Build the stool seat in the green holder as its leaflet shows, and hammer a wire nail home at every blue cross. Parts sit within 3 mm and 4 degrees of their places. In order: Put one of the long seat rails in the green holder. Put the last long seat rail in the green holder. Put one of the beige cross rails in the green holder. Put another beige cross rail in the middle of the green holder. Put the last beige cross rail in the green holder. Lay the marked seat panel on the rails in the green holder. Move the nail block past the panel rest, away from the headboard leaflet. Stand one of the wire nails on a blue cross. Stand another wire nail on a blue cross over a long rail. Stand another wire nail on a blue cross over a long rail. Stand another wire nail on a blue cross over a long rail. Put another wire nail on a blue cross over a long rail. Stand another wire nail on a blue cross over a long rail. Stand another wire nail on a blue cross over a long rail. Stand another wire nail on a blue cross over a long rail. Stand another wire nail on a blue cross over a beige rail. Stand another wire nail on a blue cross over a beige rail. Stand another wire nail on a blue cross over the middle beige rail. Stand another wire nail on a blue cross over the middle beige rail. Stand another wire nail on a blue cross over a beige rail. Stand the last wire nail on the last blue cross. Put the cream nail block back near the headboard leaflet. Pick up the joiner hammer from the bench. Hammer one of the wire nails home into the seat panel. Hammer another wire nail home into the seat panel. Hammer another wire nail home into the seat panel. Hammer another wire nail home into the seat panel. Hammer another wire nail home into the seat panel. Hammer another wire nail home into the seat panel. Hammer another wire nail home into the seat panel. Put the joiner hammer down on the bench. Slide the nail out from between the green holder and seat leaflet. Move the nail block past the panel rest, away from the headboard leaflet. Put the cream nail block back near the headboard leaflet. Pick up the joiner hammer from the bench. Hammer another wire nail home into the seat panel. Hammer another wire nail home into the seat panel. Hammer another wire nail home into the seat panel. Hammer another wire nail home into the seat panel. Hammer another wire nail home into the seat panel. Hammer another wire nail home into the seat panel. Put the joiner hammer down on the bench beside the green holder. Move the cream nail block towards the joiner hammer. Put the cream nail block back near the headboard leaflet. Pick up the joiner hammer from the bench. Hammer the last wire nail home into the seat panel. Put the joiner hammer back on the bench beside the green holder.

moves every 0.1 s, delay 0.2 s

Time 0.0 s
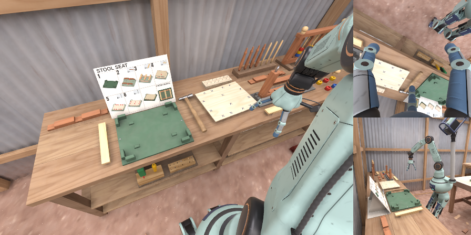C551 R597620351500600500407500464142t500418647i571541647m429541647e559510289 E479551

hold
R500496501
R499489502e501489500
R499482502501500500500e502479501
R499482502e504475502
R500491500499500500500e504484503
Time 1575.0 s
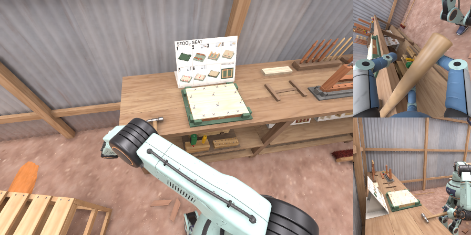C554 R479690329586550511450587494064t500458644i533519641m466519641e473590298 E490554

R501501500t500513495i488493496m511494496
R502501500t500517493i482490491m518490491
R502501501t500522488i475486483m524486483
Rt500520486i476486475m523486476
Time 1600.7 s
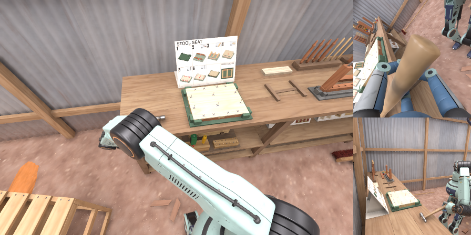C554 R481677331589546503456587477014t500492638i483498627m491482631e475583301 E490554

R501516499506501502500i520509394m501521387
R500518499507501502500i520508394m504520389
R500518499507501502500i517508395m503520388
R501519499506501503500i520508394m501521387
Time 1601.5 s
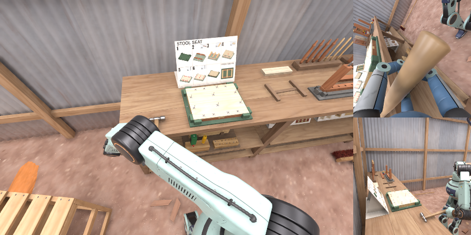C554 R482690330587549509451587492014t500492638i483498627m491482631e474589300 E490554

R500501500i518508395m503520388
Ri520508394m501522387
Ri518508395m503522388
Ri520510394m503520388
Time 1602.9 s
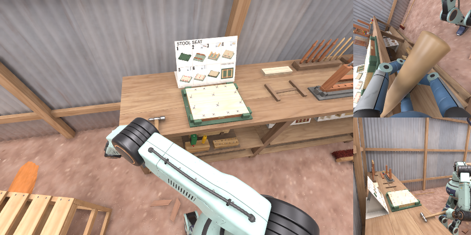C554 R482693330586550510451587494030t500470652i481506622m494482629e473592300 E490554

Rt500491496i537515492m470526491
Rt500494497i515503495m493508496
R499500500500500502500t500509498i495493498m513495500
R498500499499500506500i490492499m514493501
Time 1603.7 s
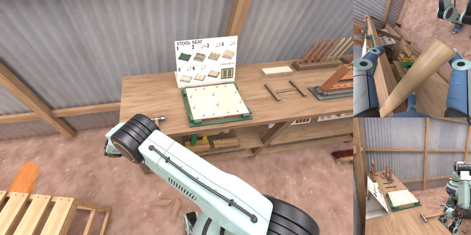C554 R481693330582557509444582494128t500429648i562537647m437536646e474586300 E490554

R495501499498500518500t500505499i490493500m511494500
R495500500498500518500t500506500i490493501m511494501
R496499500498500518500t500507500i490494500m511494500
R496498500498500519500t500507500i489494500m511494499
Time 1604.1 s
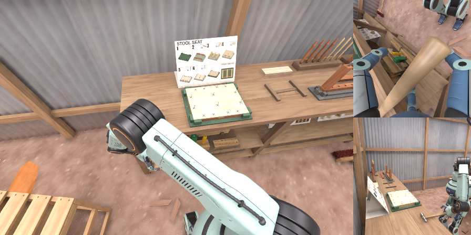C554 R478694329565576508425565491107t500436647i553531646m449529646e478573302 E490554

R496497499498500518500t500508500i490494498m511494495
R497497500497500518500t500508500i490494494m510494491
R497497500497501518500t500509500i490494490m506497494
R498496500498501518500t500509498i495497494m504498494
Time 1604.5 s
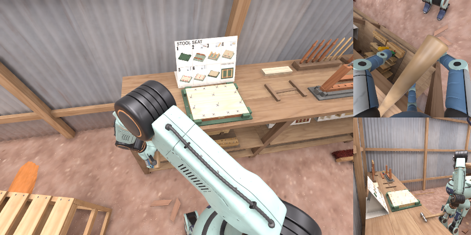C554 R475694329542591506410542489081t500445647i540524646m462522645e485561304 E490554

R497495499498500518500t500512493i496498494m503498495
R498495499498500517500t500512490i497498496
R499496500498500514500t500510492i499499500m501499500
R499497500499500510500t500509499i491495496m509495496
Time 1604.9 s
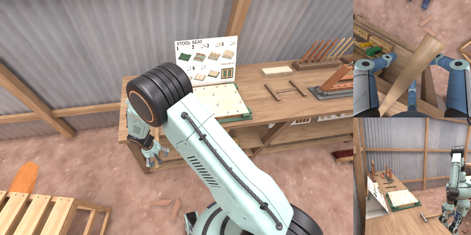C554 R473693329516599502402516489060t500457644i531518638m470518636e493552306 E490554

R499498500499500506500t500512499i483490490m517490490
R500499500499500503500t500518495i476486483m523487484
R500500500t500494500i506503501m493504502
Rt500492495i516508507m484509508
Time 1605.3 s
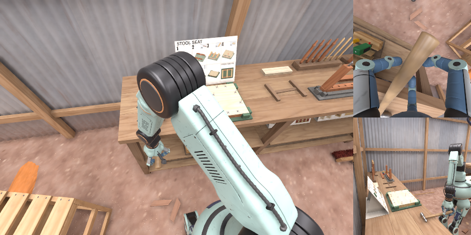C554 R472691329501600501401501489045t500468638i526515635m475514633e498548308 E490554

Rt500486496i518510509m479511510
Rt500493495i508505503m492505503
Rt500498499m499500500
Rt500502501
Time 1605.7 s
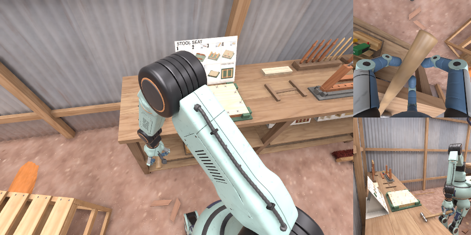C554 R472691329499600500401499489049t500466634i527515634m472516634e498548308 E490554

hold
Rt500509500i491495499m509495499
Rt500504500i497498499m503498499
Rt500509497i489493494m511494494
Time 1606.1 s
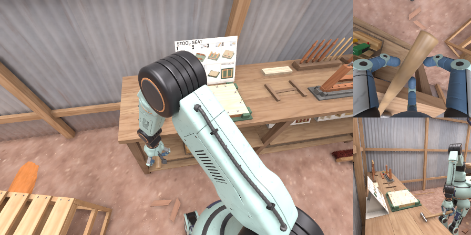C554 R472691329500600500401500489052t500466633i529517634m471517634e498548308 E490554

Rt500514493i483489488m518490488
Rt500519489i477486482m523487483
Rt500518490i483488487m516489488
Rt500515493i486492492m514491492
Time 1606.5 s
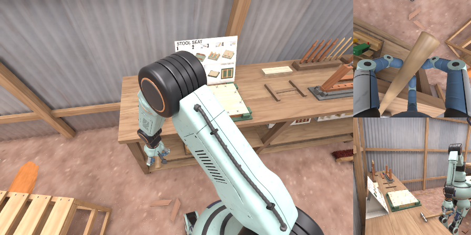C554 R472691329500600500401500489033t500472632i519513630m481512630e498548308 E490554

Rt500510499i490496498m511495497
Rt500509499i488495497m512495495
Rt500510497i486493492m514493491
Rt500498506i502502507m499502507
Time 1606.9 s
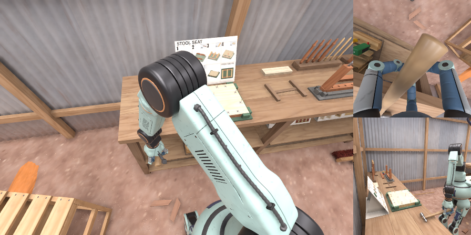C554 R472691329500600500401500489000t500490625i507502624m493503624e498548308 E490554

Rt500499505i501502506
Rt500501504i500501505m500501504
Rt500504501i497499502m503499501
R500499500500500499500t500505500i496498500m504498500
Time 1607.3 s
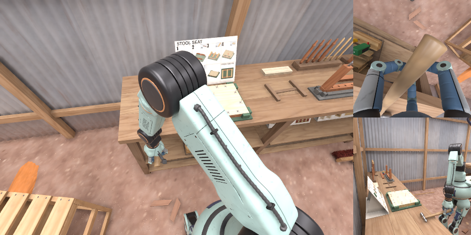C554 R472691329500600500401500489002t500490631i507503631m493504631e498548308 E490554

R501498500499500496500t500503498i496498497m504498497
R502495500497499493500t500511492i486492488m514492488
R504493501496499489500t500518485i477487477m522487477
R504491501496499486500t500521482i474486472m525485472
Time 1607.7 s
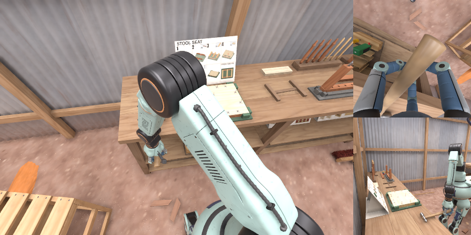C554 R472691329502600499401502489000t500492634i507504634m494504634e497548308 E490554

R504491501495499484500t500519483m524486474
R504490502495499483500i476487474
R504490502496498483500
R504491501497498483500
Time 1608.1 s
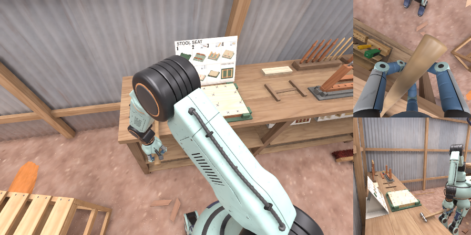C554 R475687329521597493403520486000t500494632i506503632m495503632e495550307 E490554

R503492501497497482500
R502492501498497483500
R502492501498497483500
R503492502498497483500
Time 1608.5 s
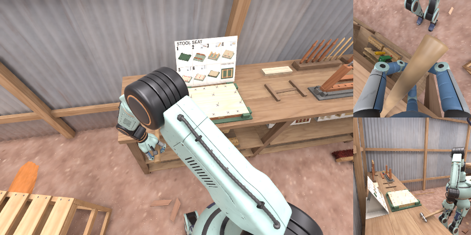C554 R477683329546588489412544482000t500494632i506503632m495503632e489557306 E490554

R502493502499496483500
R502494502499496483500
R502494501499496483500
R501494501500496483500
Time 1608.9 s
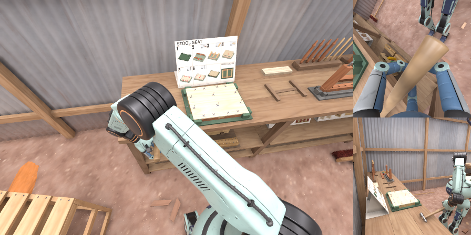C554 R479679330567574490426564477000t500494632i506503632m495503632e483566305 E490554

R501494501500495484500
R501496501500496486500
R501497501500497489500
R501498501500498493500
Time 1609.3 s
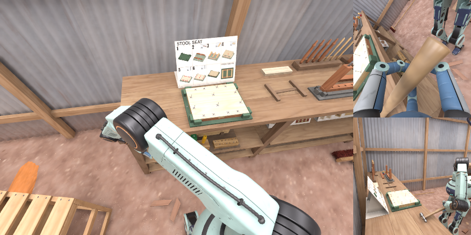C554 R480676331583555494446579472000t500494632i506503632m495503632e478577303 E490554

hold
hold
hold
hold
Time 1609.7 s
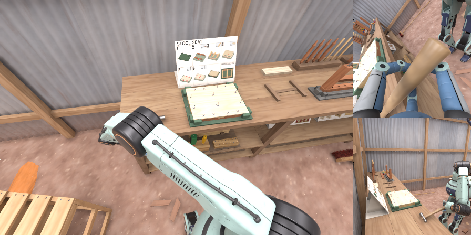C554 R481674331589545497456585471000t500494632i506503632m495503632e476583302 E490554

hold
R501500500
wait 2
Rt500516488i477487479m522486480
Rt500519488i478488483m522487483
Rt500529492i481491496m518489496
Rt500536495i496501513m502498514
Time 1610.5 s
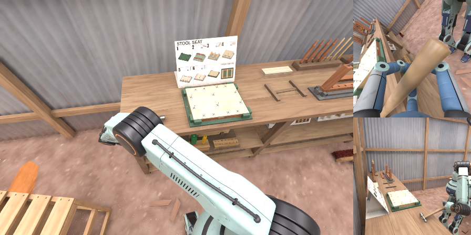C554 R481674331589545497456585471000t500494632i506503632m495503632e476583302 E490554

Rt500536495i509509519m488504519
Rt500533488i508504512m490502512
Ri505498505m496497505
Rt500528482i496494500m503494500
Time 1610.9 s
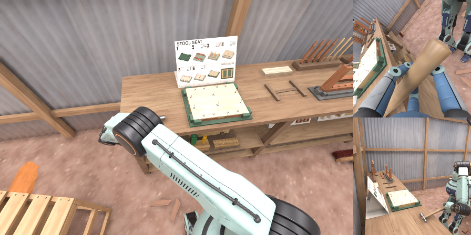C554 R481674331589545497456585471004t500503645i507511647m493511647e476583302 E490554

Rt500526484i481479494m518481493
Rt500518487i448457456m554458450
Rt500506489i452453397m548460390
Rt500499488i490477372m510483371
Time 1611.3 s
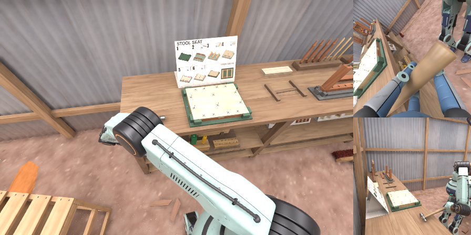C554 R481674331589545497456585471028t500505649i516528655m482522655e476583302 E490554

R500500500500500500500t500504485i509487379m504501373
Rt500516485i523493391m503516383
Rt500507490i531514423m466526441
R500499501t500501498i523514433m458531444
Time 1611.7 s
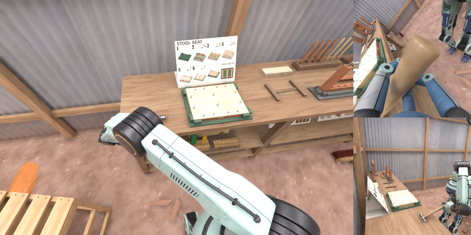C554 R481674331589545497456585471031t500481652i473500622m513479620e476583302 E490554

Ri525518439m453530459
Ri530521438m450530457
Ri534523437m447531458
Ri537525437m449531458
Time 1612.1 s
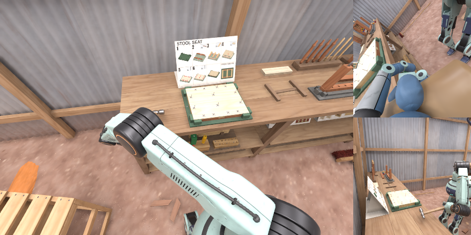C554 R481675331590544496457585469029t500499637i477485584m533479560e476584303 E490554

Rm450529457
Rt500500499m449528458
Rm447529459
Rm449528459
Rm450526459
Rm448528460
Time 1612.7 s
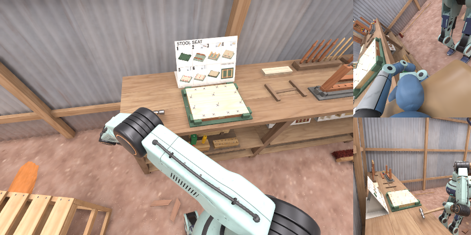C554 R481675331590544496457584468029t500499636i478485584m534480560e476584303 E490554

Rm447526460
hold
Ri536525436m446527461
Rm449524459
Rm448523459
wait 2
Rm448522460
hold
Ri536525436m447522460
Rm447521460
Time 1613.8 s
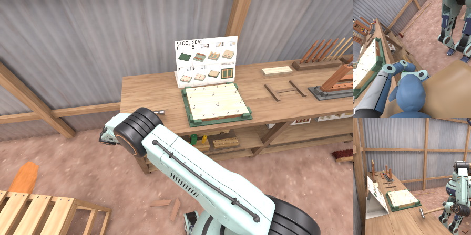C554 R481675331590544496457584468028t500499636i478486584m534480559e476584303 E490554

hold
hold
Ri536526436
hold
Rm446520460
hold
Ri535526436
hold
hold
hold
hold
Ri535527436
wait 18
Ri534528437
hold
R499498500
hold
hold
R500499500
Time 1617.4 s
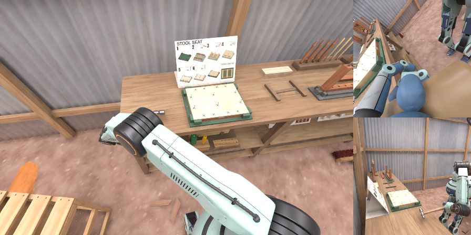C554 R481675331590544496457584468029t500499636i478485584m534480559e476584302 E490554

hold
R500498500
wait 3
R499489500
R499478500
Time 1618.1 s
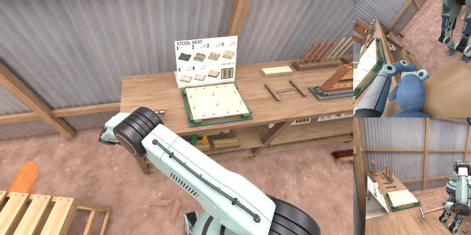C554 R481674331590544496457584468029t500499636i478485584m534480559e476583302 E490554

R500470500
R500467500
R499469500
R499476500
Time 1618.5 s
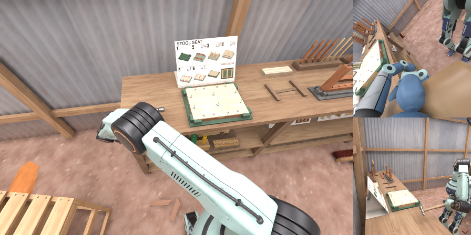C554 R481666331589545496457584468029t500499636i478485584m534480559e477576302 E490554

R500487500
hold
hold
hold
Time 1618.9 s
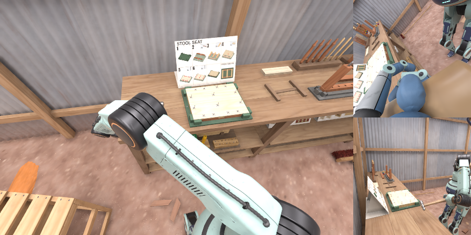C554 R481657331589545496456584469029t500499636i478485584m534480559e479569301 E490554

hold
R499499500504500501500
hold
R500499500504500501500
